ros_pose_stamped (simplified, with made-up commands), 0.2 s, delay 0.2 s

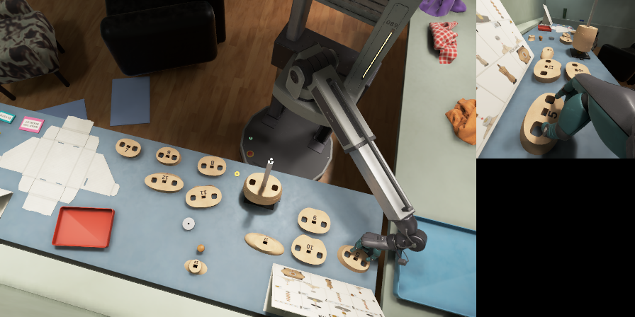R 531 541 800, 51 1 -86, 1 -100 0, 33, tips 15 12 122, 15 83 123, 6 36 87, -9 31 79, -19 33 71. Base. Camera 861 142 2178, -29 -18 -94, -52 86 0
pose: {position: {x: 0.5312, y: 0.5405, z: 0.8001}, orientation: {x: -0.965, y: -0.003, z: -0.262, w: 0.002}}
gripper: {position: 0.0333}
thumb: {thumb_x: 0.0147, thumb_y: 0.0115, thumb_z: 0.1224}
index: {index_x: 0.0149, index_y: 0.0832, index_z: 0.1229}
middle: {middle_x: 0.0062, middle_y: 0.0365, middle_z: 0.0866}
ring: {ring_x: -0.0087, ring_y: 0.0311, ring_z: 0.0786}
little: {little_x: -0.0185, little_y: 0.0327, little_z: 0.0707}
base: {forward: 0.0000, left: 0.0000, turn_left: 0.000}

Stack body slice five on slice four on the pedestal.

pose: {position: {x: 0.5331, y: 0.5397, z: 0.7919}, orientation: {x: -0.965, y: -0.006, z: -0.262, w: 0.003}}
gripper: {position: 0.0331}
thumb: {thumb_x: 0.0147, thumb_y: 0.0114, thumb_z: 0.1224}
index: {index_x: 0.0147, index_y: 0.0834, index_z: 0.1231}
middle: {middle_x: 0.0061, middle_y: 0.0361, middle_z: 0.0874}
ring: {ring_x: -0.0080, ring_y: 0.0313, ring_z: 0.0781}
little: {little_x: -0.0182, little_y: 0.0329, little_z: 0.0710}
